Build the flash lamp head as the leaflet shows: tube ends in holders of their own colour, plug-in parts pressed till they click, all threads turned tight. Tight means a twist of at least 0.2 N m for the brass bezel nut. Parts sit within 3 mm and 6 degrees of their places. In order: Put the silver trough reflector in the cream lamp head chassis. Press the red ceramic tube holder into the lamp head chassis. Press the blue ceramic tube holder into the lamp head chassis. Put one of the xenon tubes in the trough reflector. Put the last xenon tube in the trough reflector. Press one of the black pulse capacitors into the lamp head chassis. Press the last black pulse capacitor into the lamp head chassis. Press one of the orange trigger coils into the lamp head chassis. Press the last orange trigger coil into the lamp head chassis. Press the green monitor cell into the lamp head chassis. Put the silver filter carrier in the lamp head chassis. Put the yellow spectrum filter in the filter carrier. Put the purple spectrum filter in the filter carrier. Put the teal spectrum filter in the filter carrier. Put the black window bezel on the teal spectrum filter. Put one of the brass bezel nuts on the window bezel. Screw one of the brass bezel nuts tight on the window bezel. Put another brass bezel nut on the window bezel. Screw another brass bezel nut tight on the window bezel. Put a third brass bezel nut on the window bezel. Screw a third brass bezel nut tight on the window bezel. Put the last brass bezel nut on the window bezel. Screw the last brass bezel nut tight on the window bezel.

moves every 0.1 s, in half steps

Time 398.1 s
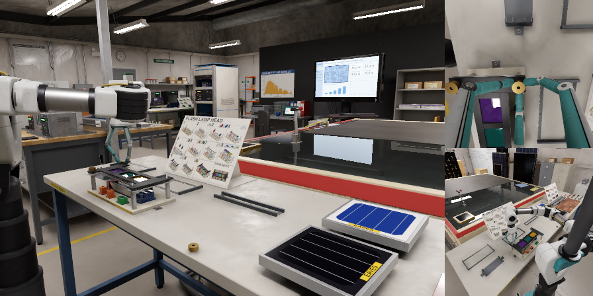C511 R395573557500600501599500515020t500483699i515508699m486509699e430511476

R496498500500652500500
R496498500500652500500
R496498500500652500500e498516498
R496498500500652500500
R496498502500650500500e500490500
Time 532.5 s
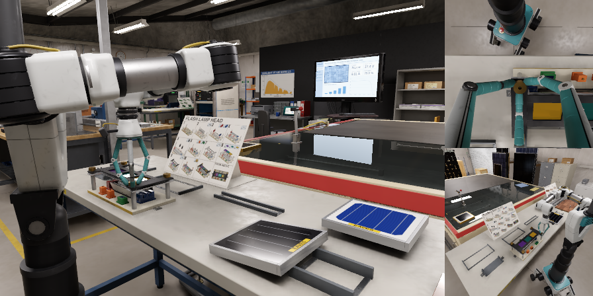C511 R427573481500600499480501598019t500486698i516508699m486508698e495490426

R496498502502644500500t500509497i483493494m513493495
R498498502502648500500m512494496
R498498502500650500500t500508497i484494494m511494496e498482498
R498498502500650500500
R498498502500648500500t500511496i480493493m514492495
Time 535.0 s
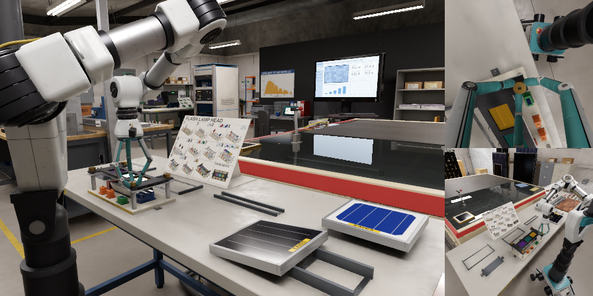C511 R427574481500600500400500509019t500486698i515508698m486508699e485462427

R496496498500580500500t500500501i499500500m500500501
Rt500499500i501501500m499500500
R498498500500514502500t500499500i501501500m499501500
Rt500499499i502501500m499501499
Rt500498499i502501500m498501499
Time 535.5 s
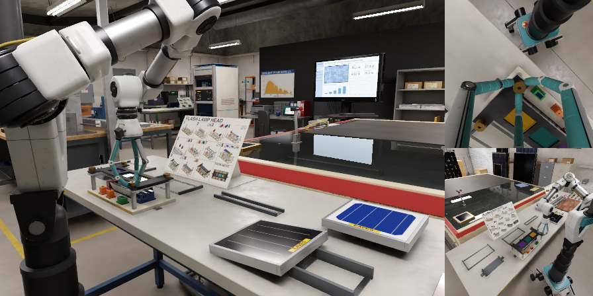C511 R426573481500600500414500552024t500483698i517509699m483509699e483458427

R498498500
hold
Rt500497501i501501500
Rm499501501
Rt500497502i501501501
Rt500498501m499501501
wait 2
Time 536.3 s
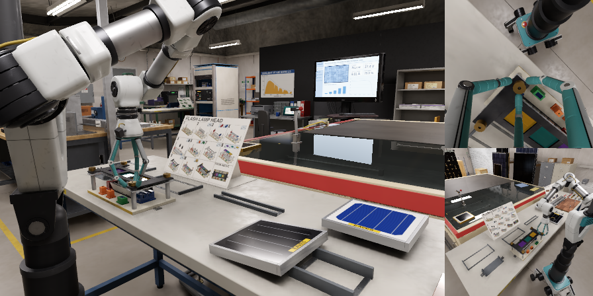C511 R426573481500600500415500552032t500478699i520511700m480511699e483458427

R498500502500454498500
R496500502500410498500
R496500502500372500500
R498498500498358500500
R498498500500354500500
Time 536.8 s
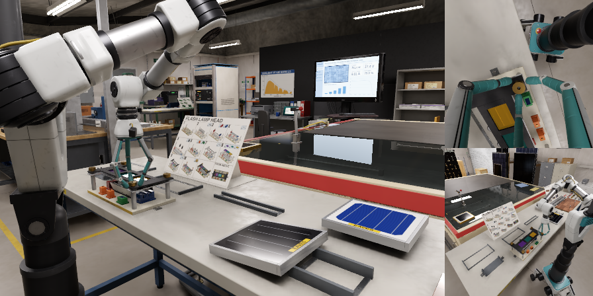C511 R426573481500600500400500498032t500478699i519511700m480511699e487464427

R498498500500352498500
R496500502500352498500
R498500502500352498500
R498498502500352500500
R498498502500350500500
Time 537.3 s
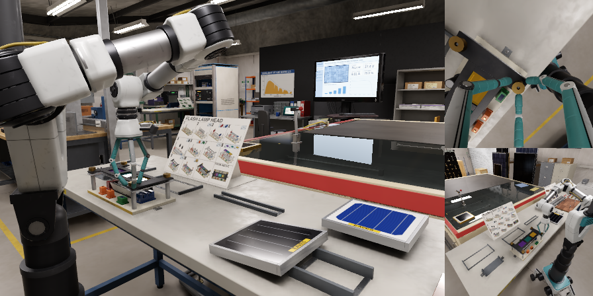C511 R426573481500600500450500414032t500478699i519511700m480511700e491472426

R498498500500350500500e513530495
R498500500500350498500
R496500502500352498500
R496498502500352500500
R498498502500352500500
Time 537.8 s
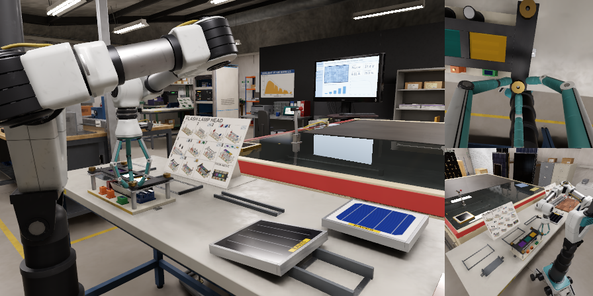C511 R426573481500600501548501412032t500478699i519511700m480511700e493478426

R498500500500352500500
R498500500500352500500
R496500500500350500500
R498498502500350498500
R498498502500350498500e504514498
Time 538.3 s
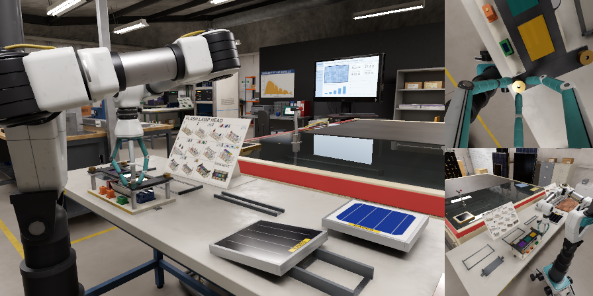C511 R426573481499600500599501485032t500478699i519511700m480511700e495485426

R498498502500352498500
R498498502498352500500
R496498502498352500500
R498500502498352500500
R498500502500352500500
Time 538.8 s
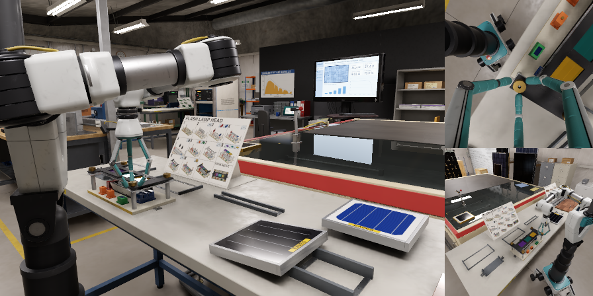C511 R426573481500600500564500577032t500478699i519511700m480511700e495488426

R498500502500350500500
R498498502500350500500e502510498
R496498500500358500500
R496498502500396500500
hold
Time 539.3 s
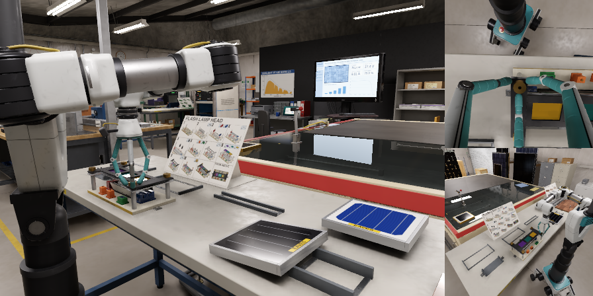C511 R426573481499600500463500593032t500478699i519511700m480511699e495491426

R498500502
Rt500503500i497499500m503499500
Rt500505500i495497500m504498500
Rm504498500
Rt500503499i495497498m504497498
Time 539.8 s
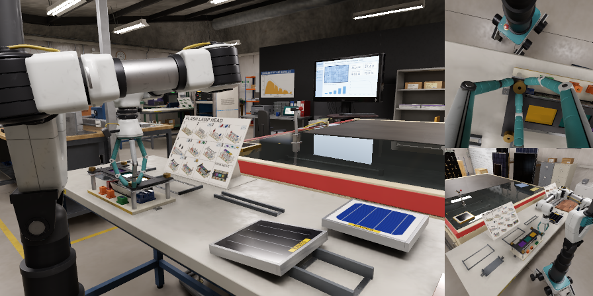C511 R426573481499600500454500589026t500481699i517510700m483510700e495491426

Rt500510496i485492494m514492494
Rt500517493i476486489m523487490
Rt500515495i478487491
Rt500516494i476485489m523486490
Rt500517494i474484488m525485489
Rm525484489
hold
Rt500518494i473484488
hold
Rt500518493i473483487m526483488
hold
R498498500500522498500
R498496500500560498500
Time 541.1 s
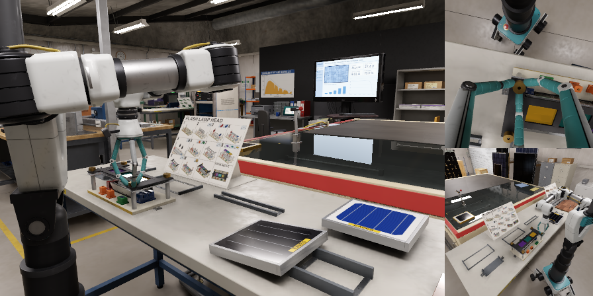C511 R426574481500600500456500590019t500485697i514508699m486509698e495491426

R498496500500598500500
R498496500500620500500
R498498500500630500500
R498496500500632500500
R498496500500634500500
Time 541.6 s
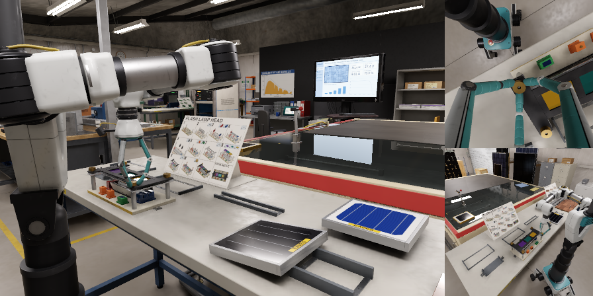C511 R426574481500600500530500595019t500485697i515507699m487509698e495489426

R498496498500634500500t500519493i471485487m524482488e498478496
R498496498500634500500t500520493
R498496500500634500500
R498496500500634500500m524481488
R498496500500634500500
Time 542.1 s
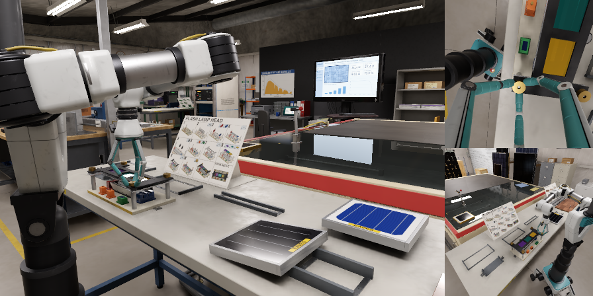C511 R426574481500600500594500534019t500485698i515507699m487508698e494485426

R498496500500634500500
R498496498500634500500
R498496498500622500500t500528489i463480481m533478482
R500496498500600500500t500530488i461479479m535476480
R500496498500580500500i461478479
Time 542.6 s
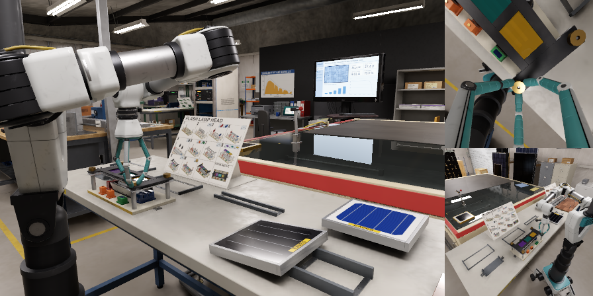C511 R426574481499600500587501450018t500484698i513508699m487507698e494482426

R500496496500568500500i463478479
R500496496500562500500
R500496496500560500500t500529488i466477481m536478481
R498496496500560500500
R499496494498560500500i468477481m535479481
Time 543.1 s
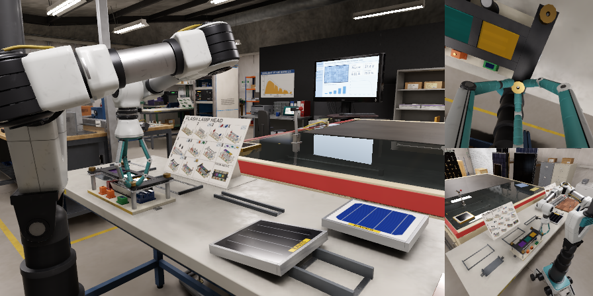C511 R427574481499600501556501417018t500483698i512508698m486506698e494480425

R499496494498560498500
R499496494498560498500e496480500
R499496494500560498500t500531487i465477480m535479480
R499496494500560500500t500532487m536478480
R499496494500560500500t500533486i464477479
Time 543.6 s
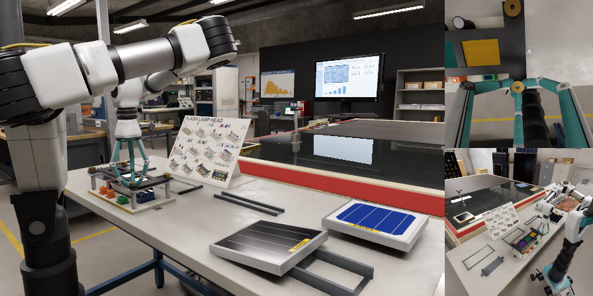C511 R426574481500600500522500403018t500482698i512506698m487506698e493477426

R499496494500560500500i463477479m535477480
R497496494500560500500i463477479m534476480
R496496496500560500500
R496496496500562500500
R498496496498562500500t500535485m532474480
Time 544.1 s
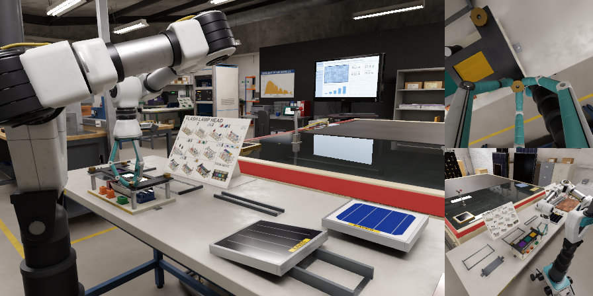C511 R426574481500600501477501403018t500482698i514504698m490507697e492475426

R498496496498562500500
R498496496498560500500i460481479m529472481
R498496496500560500500e492478499
R498496496500560500500m528470481
R498496496500562500500
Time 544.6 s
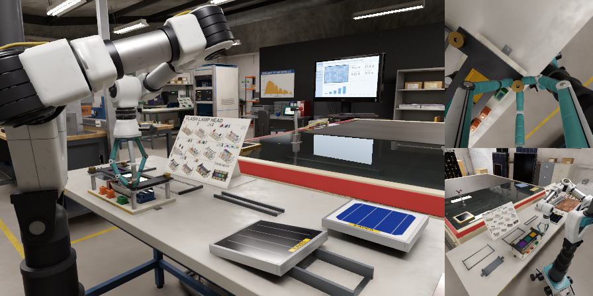C511 R425574481500600500440500420018t500482698i515503698m491508697e490471427

R498496496500562500500i459482479m527469481
R498496496500562500500i458483478m526468481
R498496496500562500500i458485478m524467481
R498496496498562500500
R498496496498562500500t501534485i457487479m523465481
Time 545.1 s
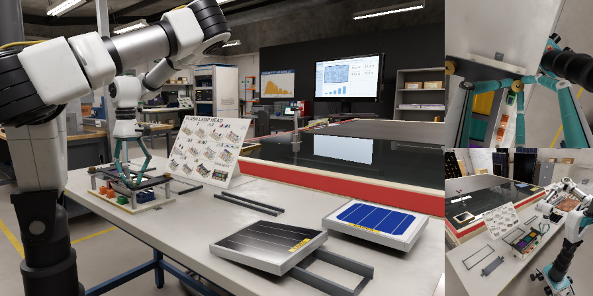C511 R425574481500600501413500451018t500482698i516502698m492509697e488468427

R498496496498562500500
R498496496500562500500t501535485i457488479m521463481
R498496496500554500500t501535485i455489478m522462480
Rt500532487i456481476m533500486
Rt500527490i466482482m529506491
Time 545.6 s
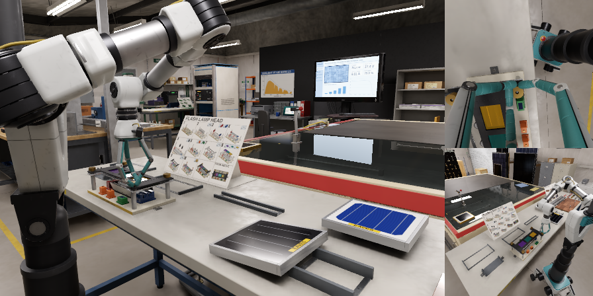C511 R427574479501600499401501487009t500490695i504500695m494482690e487465427

Rt500522492i476488487m525507494
R484496519t500515495i483493492m519510498
Rt500510497i489496496m512514501
Rt500506499i494498498m503505502
Rt500502500i497499499m503504501
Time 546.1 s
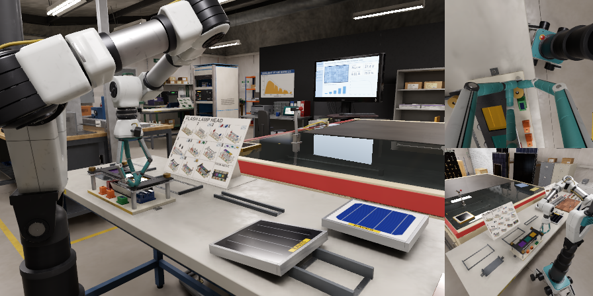C511 R427573479501600499400501490010t500491697i506500696m493483691e487465428

Rt500500499i499500499m500501499
Rt500500499m501502499
Rt500500499i499502499m501502499
Rt500501499i499502499m500503500
Rt500497499i504506500m495509502
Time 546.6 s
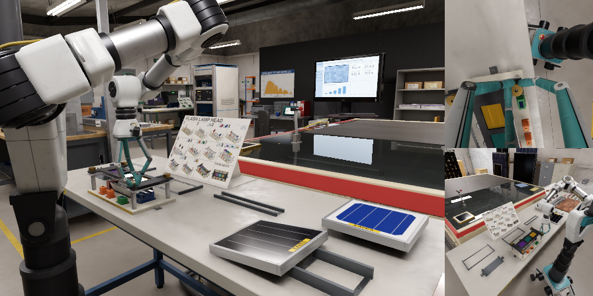C511 R426573479501600499401501490017t500485698i509500696m490481691e486465428

Rt500489501i513513502m487517506
Rt500487501i513515502m488526507
Rt500486502i512513502m487526507
Rt500497501i504503501m495517503
R500498498500500500500t500503501m499507502
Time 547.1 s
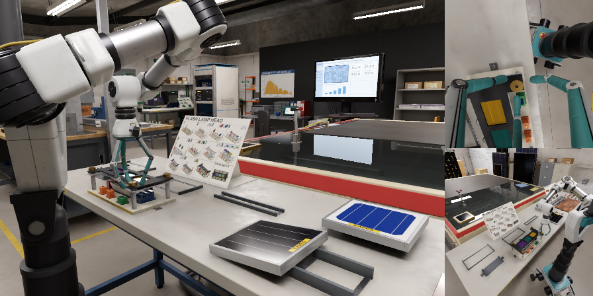C511 R425573481500600500401500489048t500468699i526517699m474512699e486465428

Rt500505500i498497500
hold
hold
R502500502
R506500503
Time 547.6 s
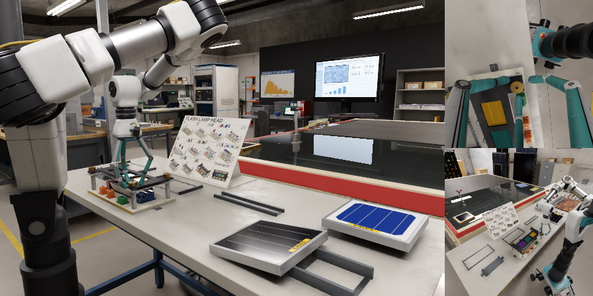C511 R426573481500600500401500489042t500473699i524514699m476514700e487465427

hold
hold
hold
hold
R498498502500466500500t500503500i497498500m503498499
R498498500500430500500t500507498i492495498m510494497
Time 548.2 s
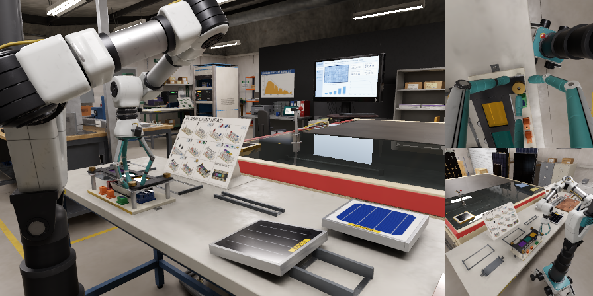C511 R426573481500600500401500489042t500473699i524514699m476514700e487465427

R498498500500402500500t500501500i499500501m502499500
R498498500500392500500t500504499i496498499m505497499
R498500502500388500500t500498501i502501501m496502501
R498498502500394498500
R498500502500422498500t500498501i502501501m497502501
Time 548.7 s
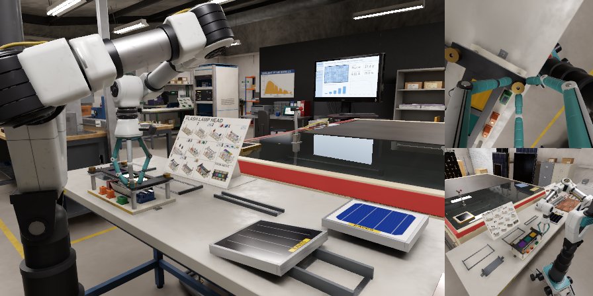C511 R426573481500600500434500425034t500476699i520512699m480511699e490472426

hold
R496498502500482500500
Rt500502500i498499500m502499500
Rt500505500i496498500m504498500
Rm504498500
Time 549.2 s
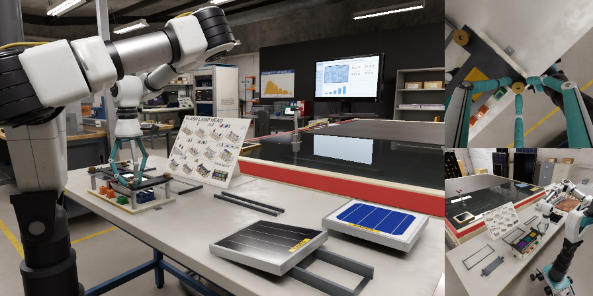C511 R426573481500600500450500413032t500478699i519511699m480511699e491473426

Rt500505500i496498500m504498500
Rt500501500i500499500m501500500
Rt500508498i490494497m510494497
Rt500517494i479488492m521488492
R498500500t500522492i473485489m527484488
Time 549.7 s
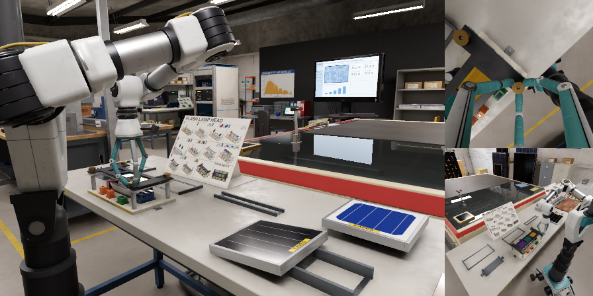C511 R427573481500600500450500414019t500484698i513507698m485509699e491473426

Rt500519493i477488490m525485489
Rt500517494i480490491m522486490
Rt500515495i482491493m521487491
Rt500514495i483492493m520488492
Rm519488492
Ri484492494
hold
R496498500500508500500t500522492i475487489m529483487
R496498500500524500500t500525490i470485485m533480483
R496498500500540500500t500526490
R494498497500550500500t500525490
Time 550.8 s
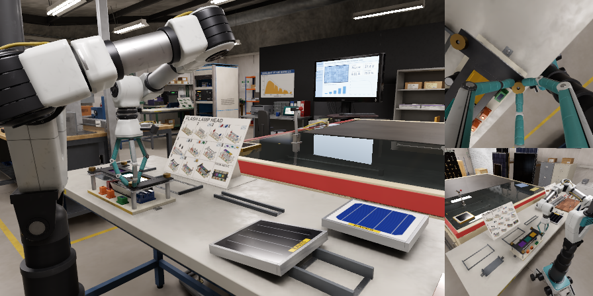C511 R426573481500600500441500419018t500485698i513505698m487510699e491472426

R494498497500554500500i468487485m531478483
R494498497500554500500
R492498497498554500500t500526490i465491485m528475484
R492498497498554500500i464493485m527473484e490478503
R492498497500556500500i463495485m525471484e488476503
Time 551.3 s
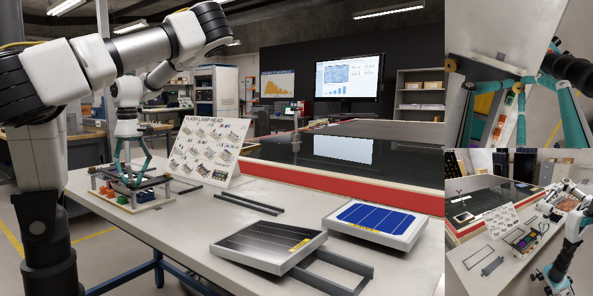C511 R426573481500600500416500445018t500484698i515500698m491513698e489470427

R490498497500556500500t500525490i463497485m523470484e490480503
R490498495500548500500i463500486m520468485
Rt500524491i468504489m520466485
Rt500523491i473502490m518467486
Rt500524491i476498491m518466486
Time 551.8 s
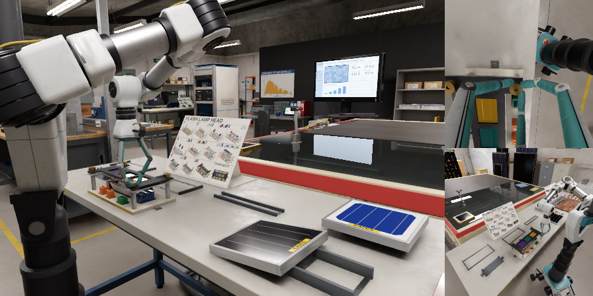C511 R426573480500600500405500470015t500483698i508504697m490512698e488467427

hold
Rt500527490i475496490m520465484
Rt500521493i482495493m520477488
Rt500507498i493499498m506491497
Rt500499500i500501500m499500500
Rt500499500i500501500m498500500
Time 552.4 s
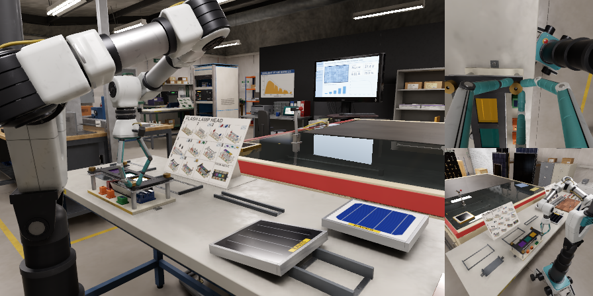C511 R426573480500600500404500471018t500480699i510504697m490512698e488467427

Rt500499500i500502500m497501500
R495498506t500499499i500502499m497501500
Rt500495500i505505500m493502501
Rt500492500i511508501m491502501
Rt500491501i512508502m491501501
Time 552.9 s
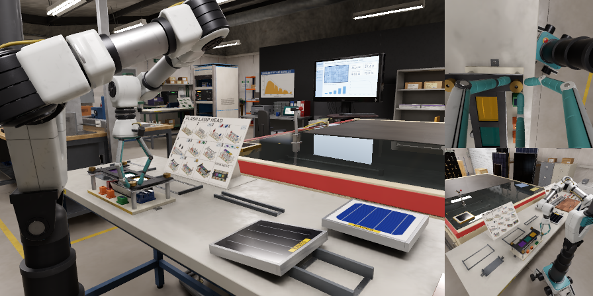C511 R425573481500600500404500471036t500473699i519511698m481514699e488467428

Rt500497501i507504502
Rt500501501m497500501
R504498502t500503500
R506498503
R506498505m499499500
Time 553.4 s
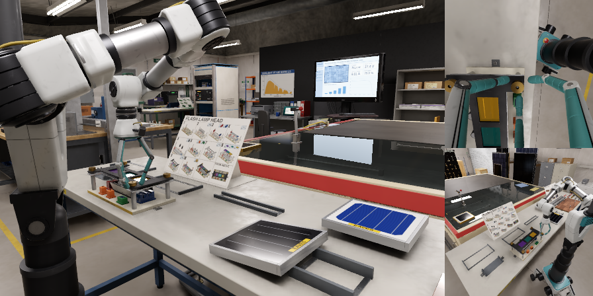C511 R426573481500600500404500471042t500473699i523514700m477514700e488467427

R504500502
R500500502
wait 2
Rt500505500i495497500m506497500
Rt500511500i491495500m510495500
Rt500509498i489493497m512493497
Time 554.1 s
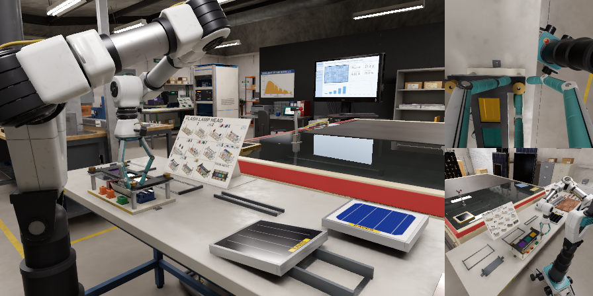C511 R427573481500600500404500471031t500478699i519511700m481511700e488467427

Rt500501500i499499500m501499500
Rt500502501i499499501m500499500
Rt500507499i491495498m511494497
Rt500520493i475486490m526485489
Rt500526489i467482484m535480483
Rt500517494i477488490m525485489
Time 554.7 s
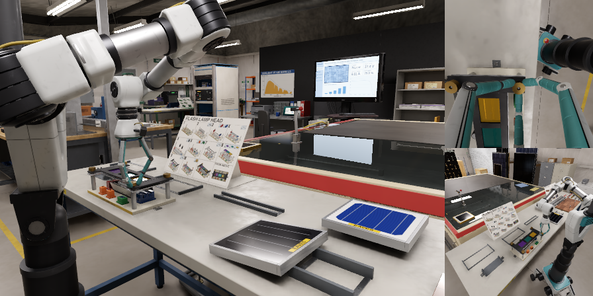C511 R427573481500600500404500471018t500486698i513506699m485509699e488467427

Rt500508497i487494495m516491494
Rt500506498i489495496m514492495
Rt500505498i490496496m513492495
Ri491496497
hold
R498498502500504500500t500509497i486494495m516491494
R498498502500518500500t500515495i479490491m523486490
R496498502500534500500t500516494i478490490m524486489
R494498501500546498500t500516495
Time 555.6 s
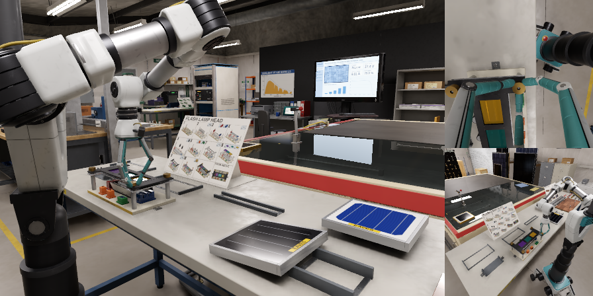C511 R426573481500600500402500478018t500485698i514506698m486509699e488466427

R494496501500550498500t500515495i477491491m523484490
R494496501500552500500t500517494i474492489m525481488
R494496501500554500500t500520493i469491487m527478486
R494496501500554500500t500523491i465492485m528475484
R492496501500556500500t500524490i463493484m528473483
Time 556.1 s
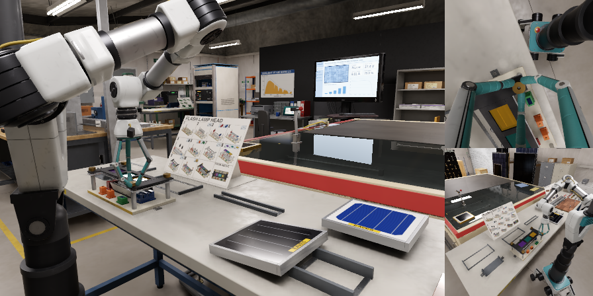C511 R426574481501600500401501517018t500485698i515500698m490513698e486463428

R492496503500556500500t500523491i463496485m526471484
R492496503500552502500i463499485m523469484
R490496503500538502500t500522492i463502486m521467485
R493496507i467505488m521466484
R495496510500510500500t500521492i470509490m520465485
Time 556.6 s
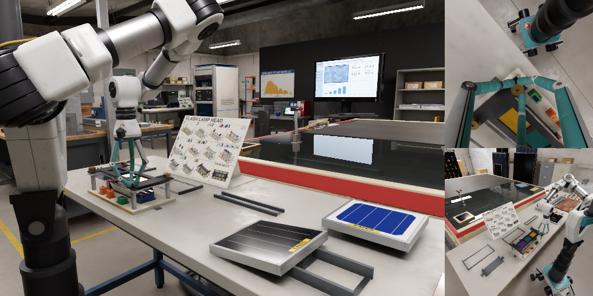C511 R426574480500600500410500543016t500485698i511496696m490514699e484461428

Rt501520493i472512491m518464485
Rt501519494i473513492m517464486
Rt501519493m517465486
Rt500510497i487503496m512485494
Rt500502499i505488500m501502500
